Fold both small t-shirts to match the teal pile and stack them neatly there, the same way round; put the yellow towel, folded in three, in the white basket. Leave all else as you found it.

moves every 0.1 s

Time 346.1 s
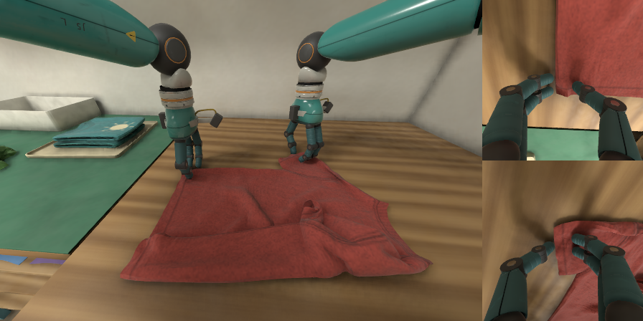C535 R541559346504600492544492411026t500479645i512522647m488522647e579480290 L471559327500600496499496400028t500523645i512478646m488478647e421479277 E494534

R501508499 L499506500
R501508498t500497501 L500503501
hold
R501508498498499499500t500496502 Li500499501
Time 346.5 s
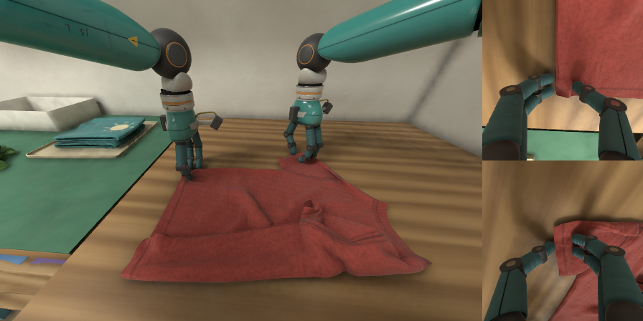C535 R541559346503600493544492411026t500480644i512522647m488522647e579480290 L471559328500600497499497400028t500524645i512479646m488479646e421480277 E494534

Rt500495502 Lt500499501m500499501
hold
Rt500500502i500496500m500495500 Lt500497501i500503501m500502501
R502507497t500502502i500495500m500494500 L500503499t500495500i500504501m500504501
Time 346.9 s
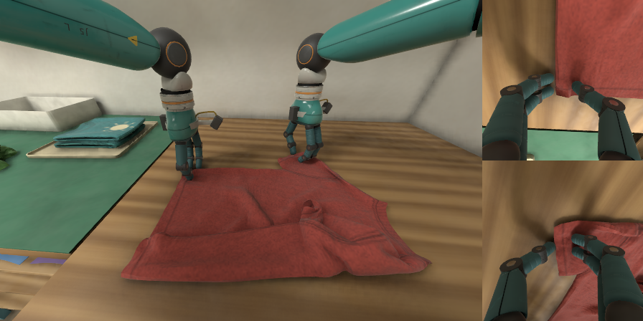C535 R541559346503600493545492411024t500480644i512520647m488521647e579480291 L471559328500600497499497400027t500523646i512479647m488479647e421480278 E494534

R502507495i500495500 L500503498t500494499i500505500m500505500
R503508494t500503501i500495500m500494500 L500503496t500494500i500506500m500505500
R503508493t500504501i500495500m500494500 L499503496t500494500i500506500m500506500
R504508492t500505500i500495500m500494500 L499503496i500505500m500505500
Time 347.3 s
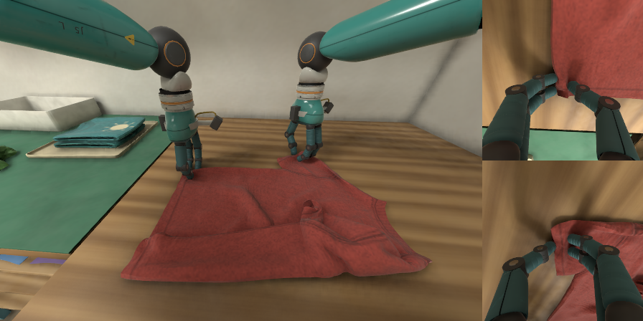C535 R542558345503600494545493411016t500481646i512515647m488514647e580480290 L471559326501600497499497400014t500516646i512485647m488484647e420479277 E494534

R504508493t500505500i500495500m500494500 L499503496t500495500i500505500m500505500
R504508494t500505500i500495500m500494500 L500503497t500495500i500505500m500505500
R504508494t500505500i500495500m500494500 L500503497t500496500i500505500m500505500
R504508493t500505500i500494500m500493499 L499503497t500496500i500505500m500505500
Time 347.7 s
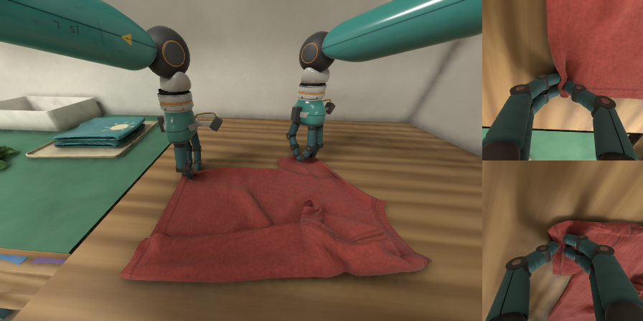C535 R542558344503600493545492411006t500485645i512509647m488508647e582480290 L471559325500600497499497400004t500510645i512490647m488489647e420479277 E494534

R504508494t500505500i500494500m500493499 L499503497t500496500i500506500m500505500
Rt500505500i500494500m500494500 Lt500496501i500506500m500505500
Rt500504500i500494500m500495500 Lt500496501i500506500m500506500
Rt500505500i500495500 Lt500501500i500507499m500506499
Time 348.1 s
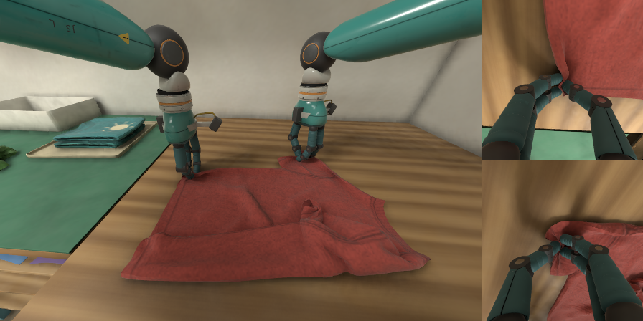C535 R543558343504600492545492411000t500488646i512504647m488503647e583480290 L471559324501600497499497400000t500508646i512492648m488492648e419479277 E494534

R502508498m500499500 Li500508499m500508499
Rt500507497i500494497m500494497 Lt500492497i500508497m500507497
Rt500517492i500486493m500485493 Lt500481491i500514493m500514493
Rt500526485i500479488m500478488 Lt500471484i500520488m500520488
